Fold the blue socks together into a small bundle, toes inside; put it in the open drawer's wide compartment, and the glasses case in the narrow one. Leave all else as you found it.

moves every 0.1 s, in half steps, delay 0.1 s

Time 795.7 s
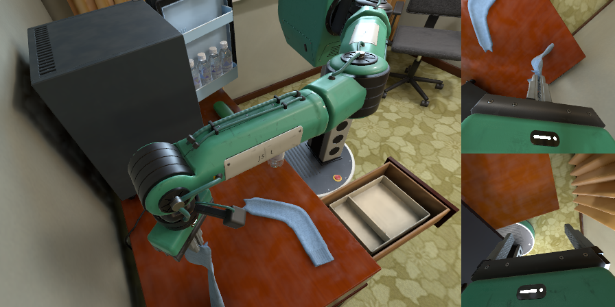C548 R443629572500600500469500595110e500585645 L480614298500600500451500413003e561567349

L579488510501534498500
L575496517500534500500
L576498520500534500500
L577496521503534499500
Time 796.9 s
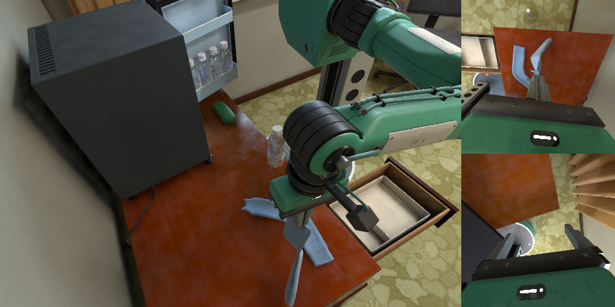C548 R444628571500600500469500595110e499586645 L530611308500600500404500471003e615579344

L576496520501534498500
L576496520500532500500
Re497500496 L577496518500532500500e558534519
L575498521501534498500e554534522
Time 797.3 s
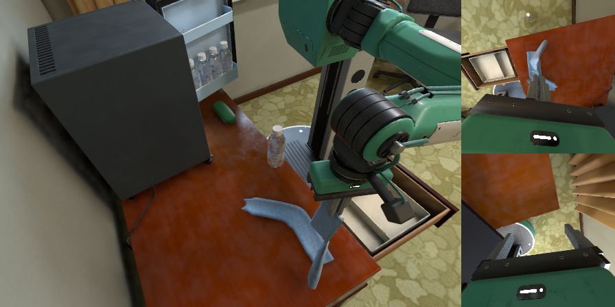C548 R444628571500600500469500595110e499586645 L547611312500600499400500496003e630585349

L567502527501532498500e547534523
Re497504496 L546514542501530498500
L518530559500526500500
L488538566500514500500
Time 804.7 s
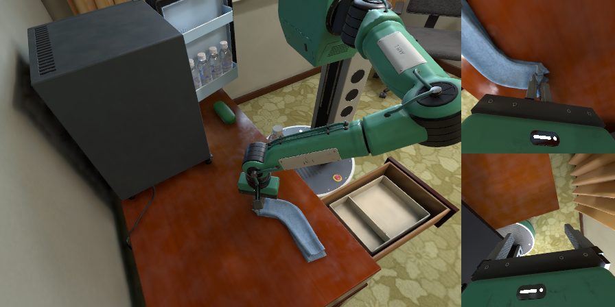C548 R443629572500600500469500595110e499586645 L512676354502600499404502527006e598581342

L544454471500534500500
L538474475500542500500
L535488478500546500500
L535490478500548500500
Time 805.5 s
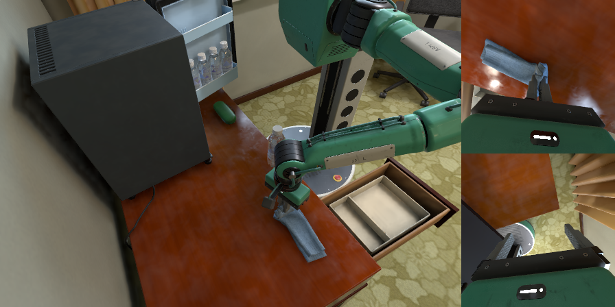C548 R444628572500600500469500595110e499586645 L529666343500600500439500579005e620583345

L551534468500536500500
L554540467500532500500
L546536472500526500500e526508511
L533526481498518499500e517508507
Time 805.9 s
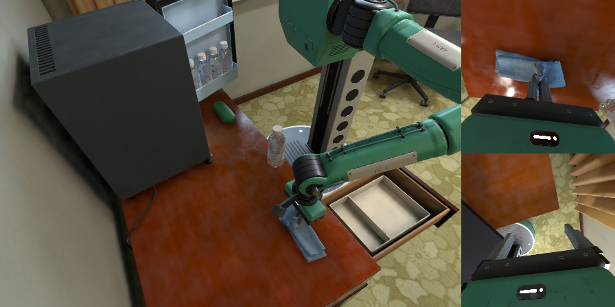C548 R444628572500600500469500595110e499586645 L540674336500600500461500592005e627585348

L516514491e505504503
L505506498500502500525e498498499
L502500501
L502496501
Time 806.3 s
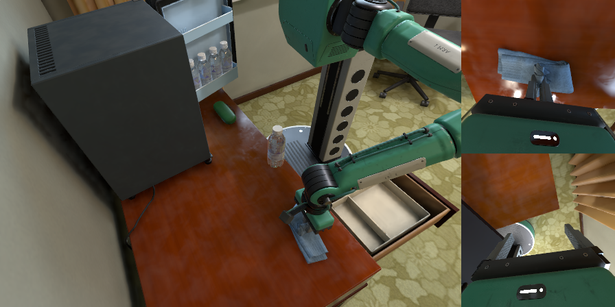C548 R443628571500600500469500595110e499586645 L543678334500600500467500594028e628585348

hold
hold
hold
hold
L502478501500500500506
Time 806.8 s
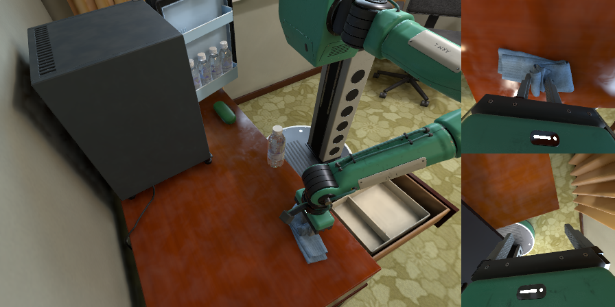C548 R444628571500600500469500595110e499586645 L543677334500600500467500594030e628585348

L499456502500500500514
L494438511500492500500
L488430519500484500500
L479448527500476500500
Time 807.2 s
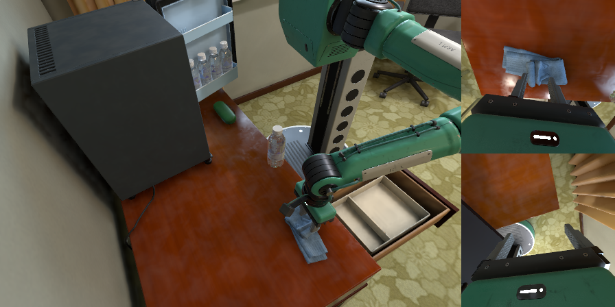C548 R444628572500600500469500595110e499586645 L542665336500600500461500592044e631586349

L473474533500468500500
L471488537500466500500
L471490537500468500500
L474490536500468500500
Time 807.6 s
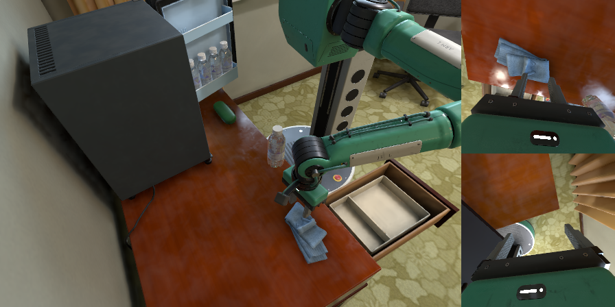C548 R443628571500600500469500595110e499586645 L536661343500600499440501580044e626584347

L476490533502470501500
L482492525502478501500
L489494517500486500500
L495496509
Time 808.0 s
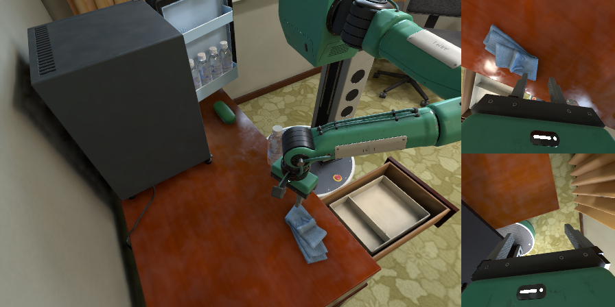C548 R443628572500600500469500595110e499586645 L531660348500600500427500568044e622584346

L498498504
hold
hold
L507514499499498502500
L514530499
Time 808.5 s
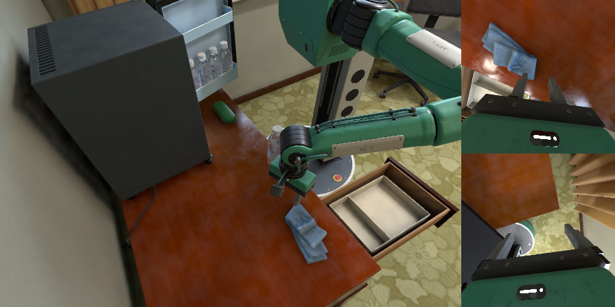C548 R444628572500600500469500595110e499586645 L531660349500600500426500568044e622584346

L522546498500498500500
L525556495500496500497
L521556495
L514550499
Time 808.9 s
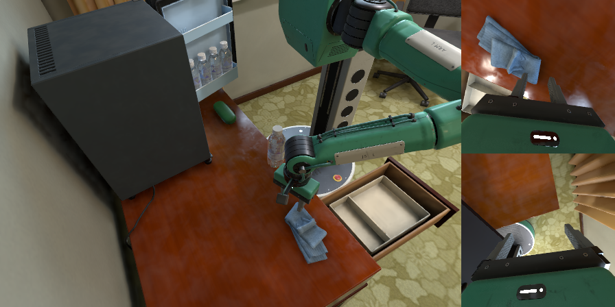C548 R444628572500600500469500595110e499586645 L535671348500600500425500566041e623584346

L507540499
L504528502
L502516501
L502506501500500500487
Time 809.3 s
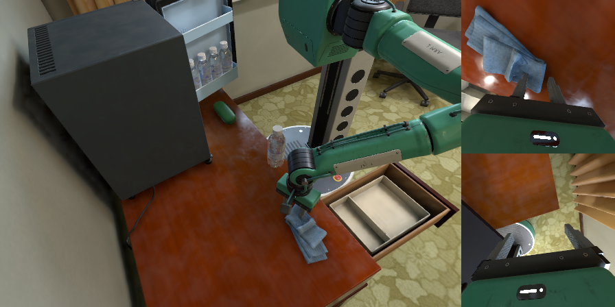C548 R443628572500600500469500595110e499586645 L536679348500600499425500566041e621584346

L503502499
L504500497500500500485
L505500498
L505500498502500501493
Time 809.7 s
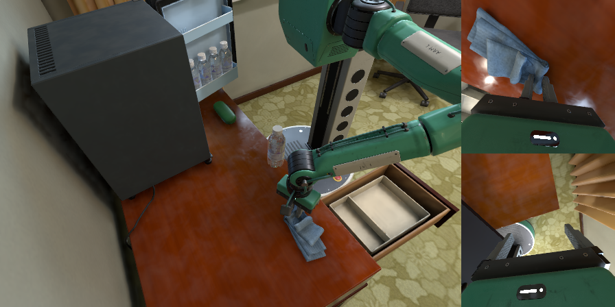C548 R444628572500600500469500595110e499586645 L537680347500600499425501566015e621584346

L505500498502500501493
L504500497
hold
L503500499
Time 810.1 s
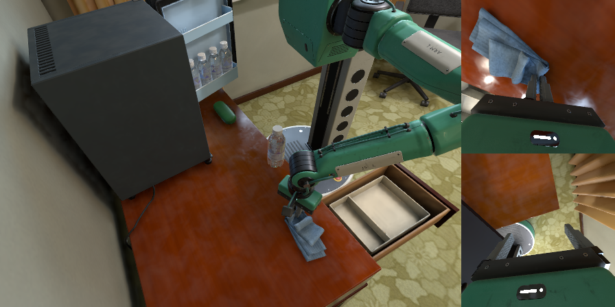C548 R444628572500600500469500595110e499586645 L537680347500600500425500566007e621584346

hold
hold
L506480494
L509458482500502500500
L512440468500508500500
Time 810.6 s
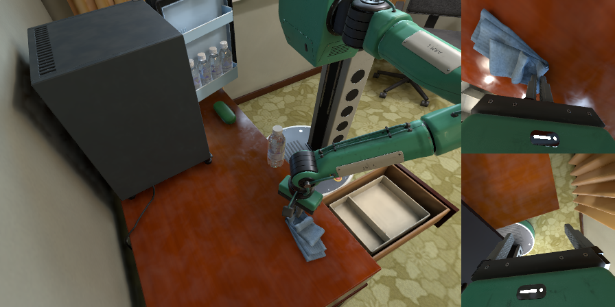C548 R443629571500600500469500595110e499586645 L538677345500600500425500566007e624584347

L517438459498516499500
L519454456498526499500
L518476457500532500500e516506508
L515492458500532500500e512508507
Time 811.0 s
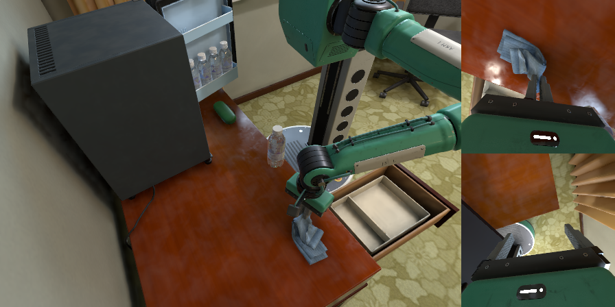C548 R444628572500600500469500595110e499586645 L541666337500600500436500576007e630585349

L514500460500532500500
L516508461498530499500
L518518462498530499500
L518526462500530500500
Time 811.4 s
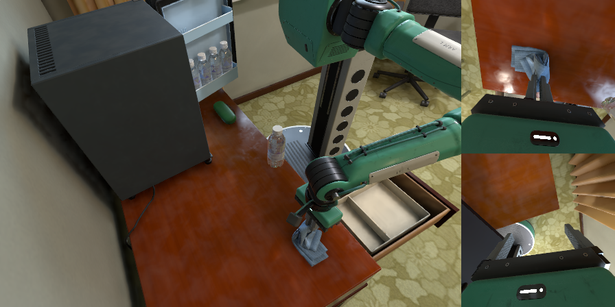C548 R444628571500600500469500595110e499586645 L544667328500600500456500590007e631585349

L516532465500526500500
L513532471498522499500
L511526479497516501500
L507516490499508502500
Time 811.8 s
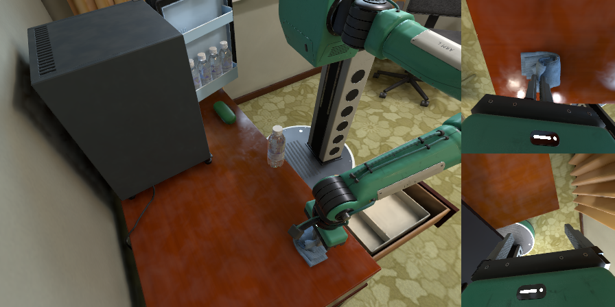C548 R444628571500600500469500595110e499586645 L547674320500600500473500596007e630585349

L504506497500502500528
L500498500
hold
L501496503
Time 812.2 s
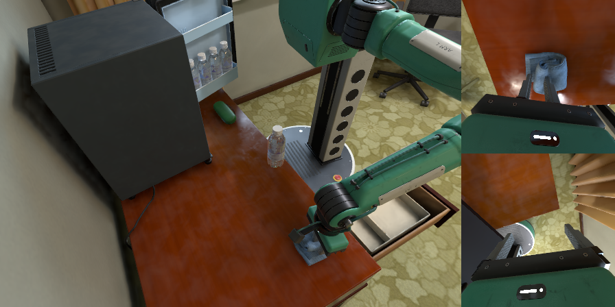C548 R444628572500600500469500595110e499586645 L548676319500600500475500597035e629585349

hold
hold
hold
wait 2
L502476501500500500507
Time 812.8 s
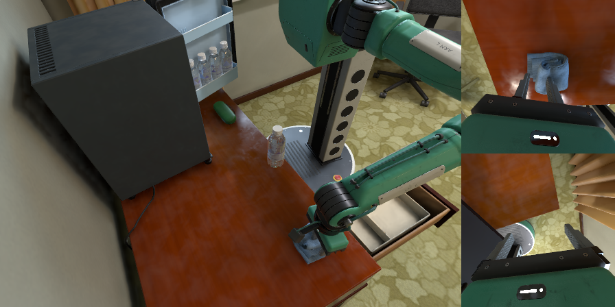C548 R444628571500600500469500595110e499586645 L548675320500600500475500597035e629585349

L502456501500504500522
L500446504500518500500
L497446510500536500532
L495460513500550500500
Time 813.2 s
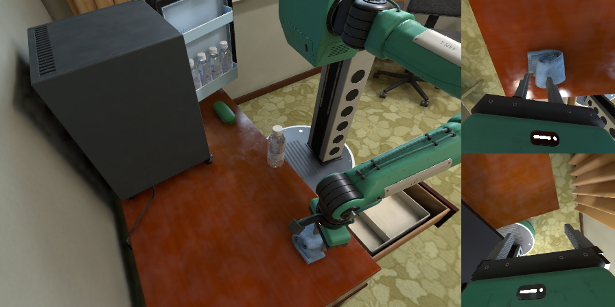C548 R444628572500600500469500595110e499586645 L548665320500600500489500599051e633585350

L494476515500558500526
L494484515500562500500e499504502
L495486513500564500510e500506500
L497486514500562500500e500502500
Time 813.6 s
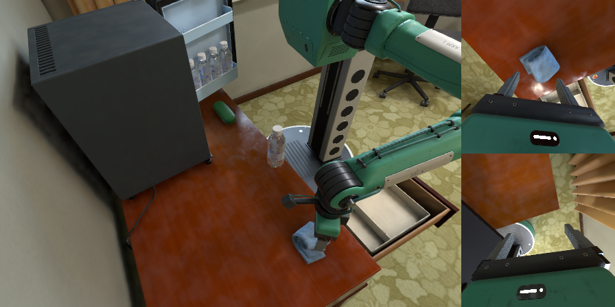C548 R444628571500600500469500595110e499586645 L546661323499600500535500594087e634586350

L496486516500562500510e498500499
L496484516500562500500e498498499
L496486516498562499509e498500499
L497486514498560499500e500500500
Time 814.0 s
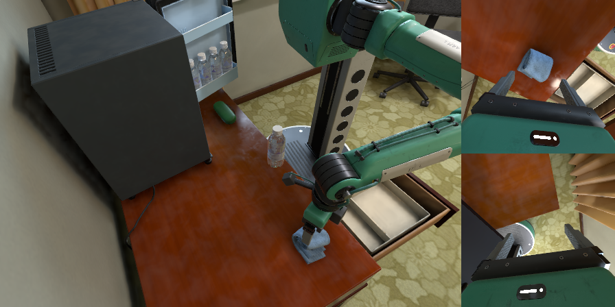C548 R444628571500600500469500595110e499586645 L545658327500600500574500567106e634586351

L497486514500554500504e498500499
L496488512500542500500e498498499
L498492508500528500500e496498498
L500496504500514500500e498498499
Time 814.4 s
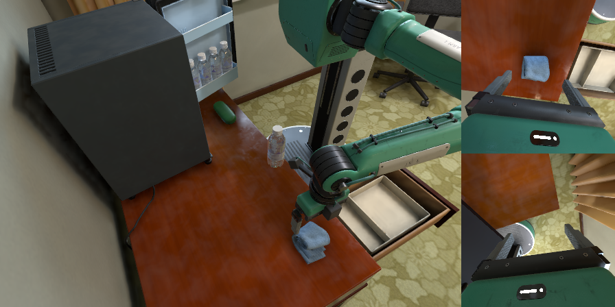C548 R444628572500600500469500595110e499586645 L544656329500600500592500540110e634586351

L502498501
hold
hold
L503518499
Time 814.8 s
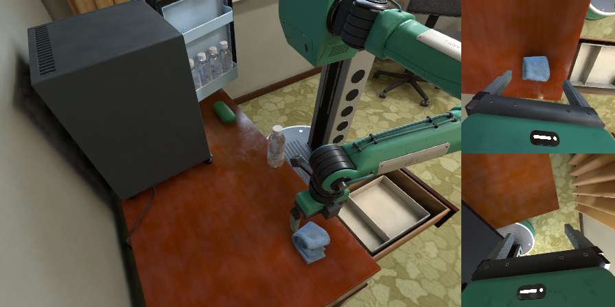C548 R444628571500600500469500595110e499586645 L544656329500600500593500538110e634586351

L505540496
L506560489
L506572489
L505568491
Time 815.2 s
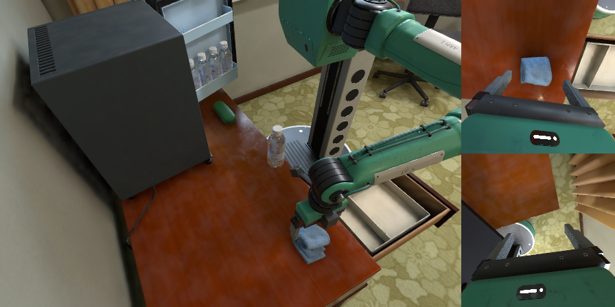C548 R444628572500600500469500595110e499586645 L545669327500600500592500538110e631585349

L505558496
L503546499
L503532499
L502518501
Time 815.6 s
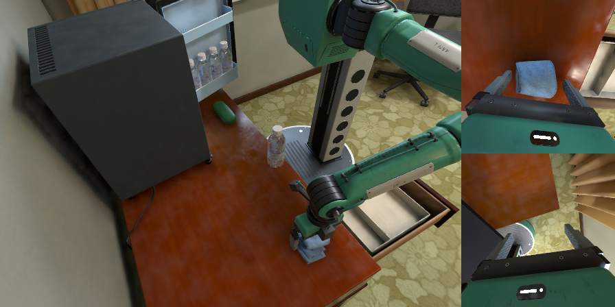C548 R444628571500600500469500595110e499586645 L545680326500600500592500538110e627585348

L501508503500500500460
L502502501500500500460
L502500501500500500460
L502500501500500500460
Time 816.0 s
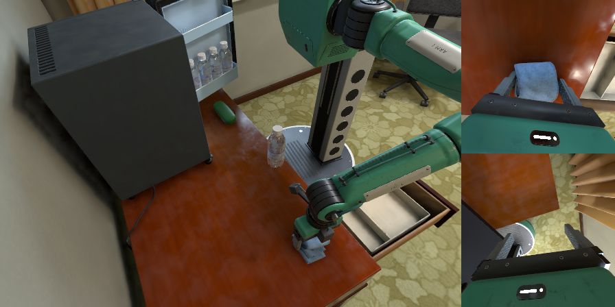C548 R444628572500600500469500595110e499586645 L545681326500600500592500538069e626585347

L502500501500500500490
L502498501500500500490
L502498501500500500490
L500498500500500500490
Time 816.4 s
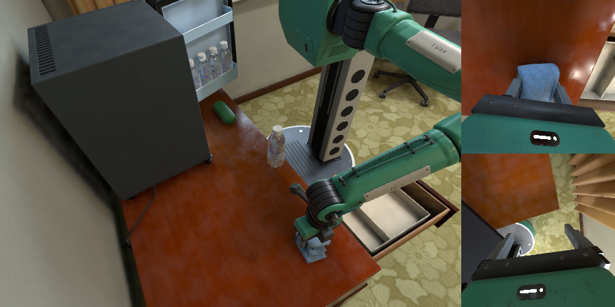C548 R444628572500600500469500595110e499586645 L545681326500600500592500538043e626585347

L500498500500500500490
L502498501499500502490
L502498501499500502490
L502498501500500500490
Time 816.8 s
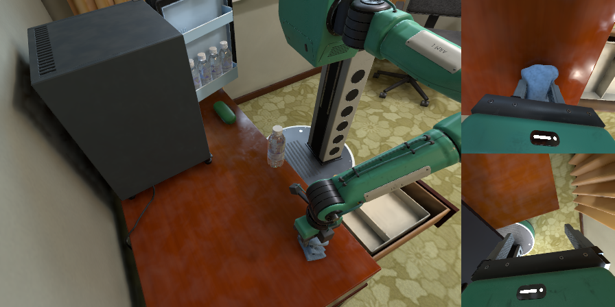C548 R444628571500600500469500595110e499586645 L545681326500600500592500538030e626585347

L501498503500500500490
L501498503500500500490
L502498501500500500490
L502498501500500500490
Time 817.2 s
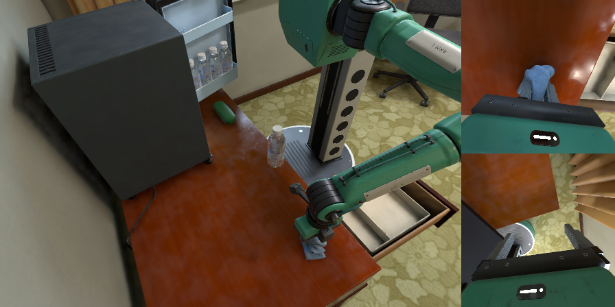C548 R444628572500600500469500595110e499586645 L545681326500600500592500538018e626585347

L502500501500500500491
L502500501500500500491
L502498501500500500491
L502496501
L500480500
L501458498
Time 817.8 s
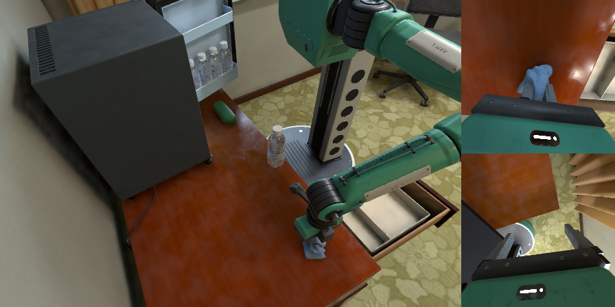C548 R444628571500600500469500595110e499586645 L545681326500600500592500538017e627585348

L501432498500502500500
L499412497500504500500e524506510
L497406489500510500500e516508508
L494408481500518500500e505506503
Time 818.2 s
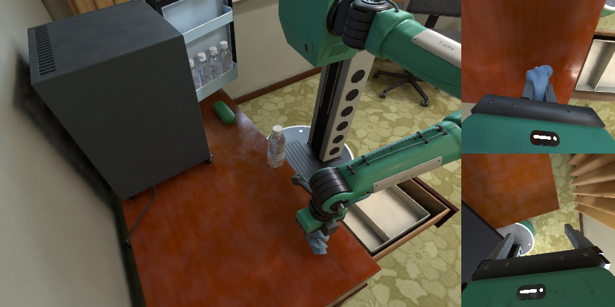C548 R444629572500600500469500595110e499586645 L545665325499600500593501536017e632586350

L493432476501524498500
L493458476501528498500
L495476479500522500500
L499486486498516499500
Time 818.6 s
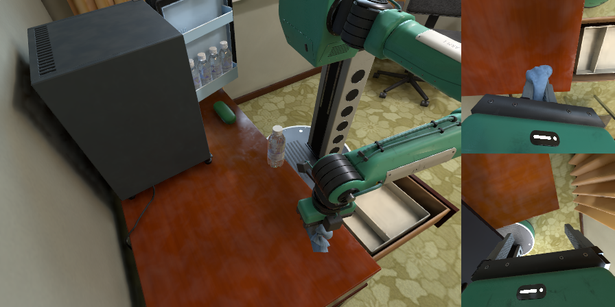C548 R443628571500600500469500595110e499586645 L543652320500600501598500519017e631585349

hold
L500496500
L502498501500502500500
hold
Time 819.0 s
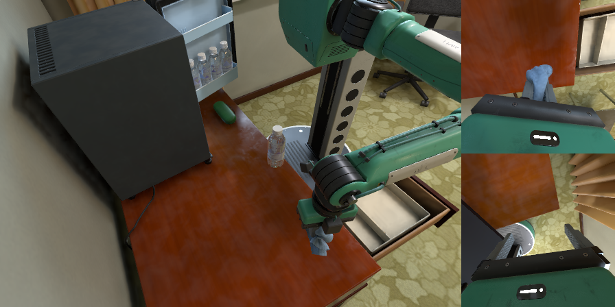C548 R444628571500600500469500595110e499586645 L543651318500600500599500514017e631585349

hold
hold
hold
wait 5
B499498502
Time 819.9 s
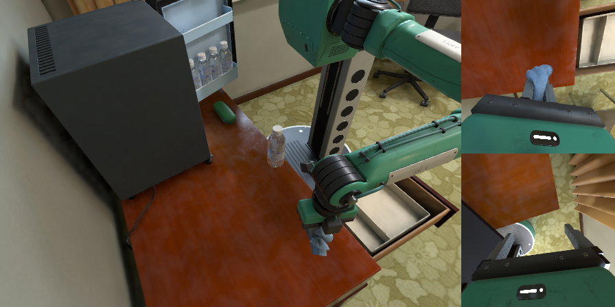C548 R444628571500600500469500595110e499586645 L543651318500600500599500514017e631585349

B493491511
L501496503 B485480525
B478469538
B472460548
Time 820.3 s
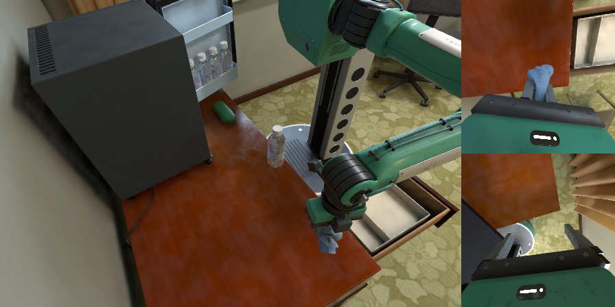C548 R442628570500600501464500593110e493586648 L555652322500600501598499519017e645585362

B467454555
B466452558
B468454557
B471458552
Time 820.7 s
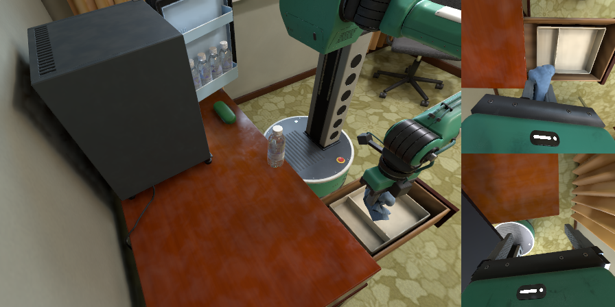C548 R440628569500600500449500586110e476586653 L593651344500600500594500535017e674585397

B475465544
B481475532
B490486517
hold
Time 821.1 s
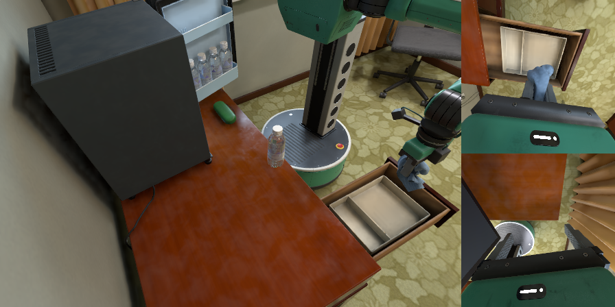C548 R438629568500600500439500579110e466586654 L616650362500600500589500545016e689585420

hold
hold
hold
hold
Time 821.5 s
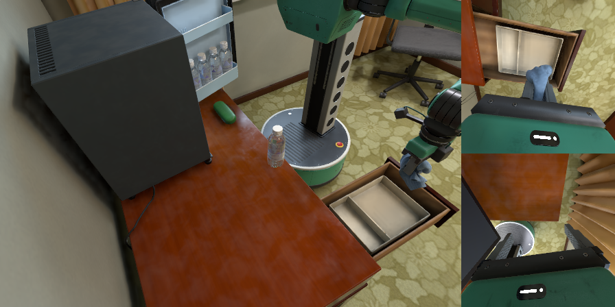C548 R438629566500600500439500579110e466586654 L617651361500600501589500546016e689585420

hold
L500498500500498500500
hold
hold
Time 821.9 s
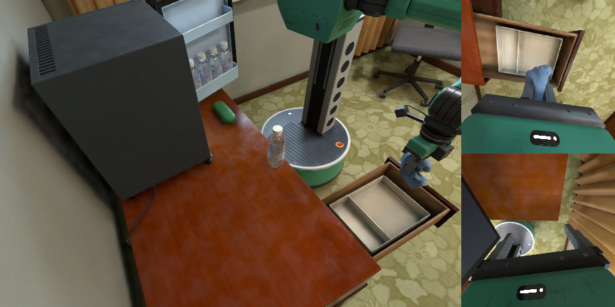C548 R438628567500600500439500579110e466586655 L617651362500600500589500546016e689585420

hold
L502518501
L502544501
L501570498
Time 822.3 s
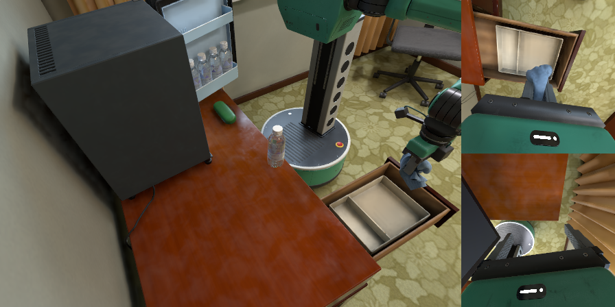C548 R438628567500600500439500579110e466586655 L617654361500600500589500546016e688585419

L501588498
L503596499
L503598499
L502596501
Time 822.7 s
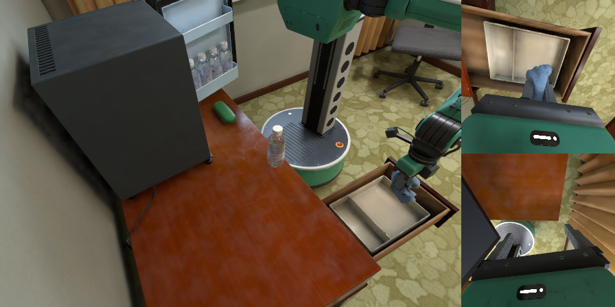C548 R438628567500600500439500579110e466586655 L617674361500600501589499546016e683584415

L502592501
L502588501
L501580503
L501562503
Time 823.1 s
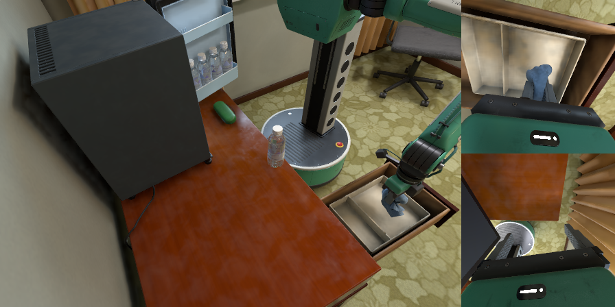C548 R438628567500600500439500579110e466586655 L617695360500600501589500546016e674586409

L502542501
L502522501
L501508503500500500540
L501498503500500500540
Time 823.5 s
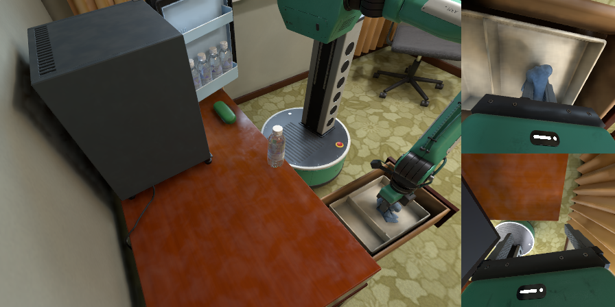C548 R438628567500600500439500579110e466586655 L617703360500600500589500546018e670588407

L502494501500500500540
L500494500500500500530
hold
hold
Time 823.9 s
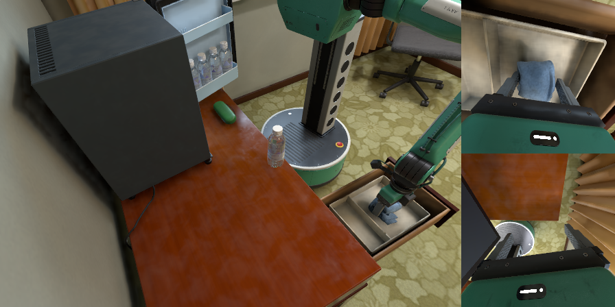C548 R438628567500600500439500579110e466586655 L617703360500600501589500546080e670588407

hold
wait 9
L502476501
L502448501500500500503
L501420503
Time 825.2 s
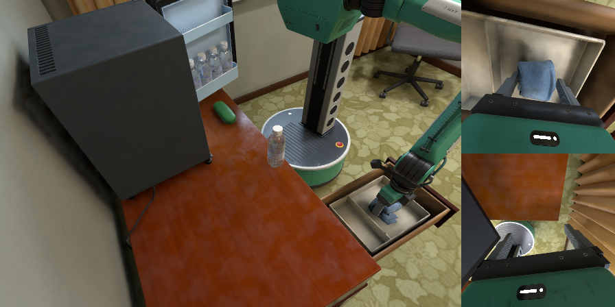C548 R438628567500600500439500579110e466586655 L617700360500600501589500546080e674587409

L499402502500498500503
L495392504
L489394512500500500500
L470406532
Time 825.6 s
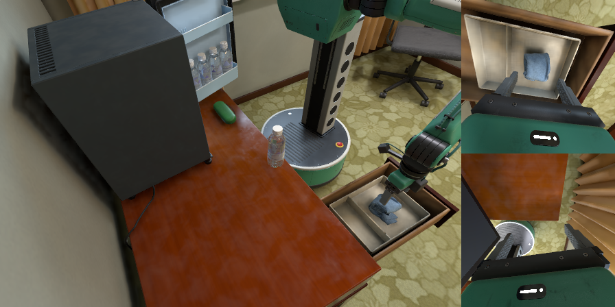C548 R438628567500600500439500579110e466586655 L616678361500600500588500547084e683584415

L452424552
L437450568
L428474577
L424484580
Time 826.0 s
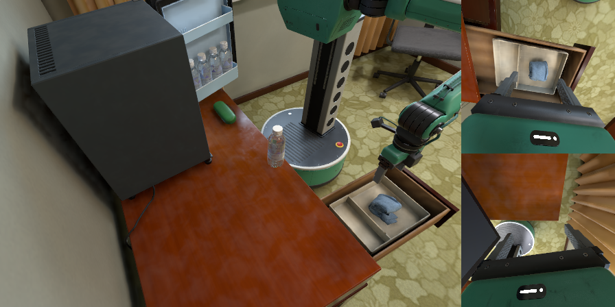C548 R438628567500600500439500579110e466586655 L605664373500600500589500547084e683584415

L423486581
L425486582
Re497500501 L425486582501500503500e452494470
L425486582e444492466
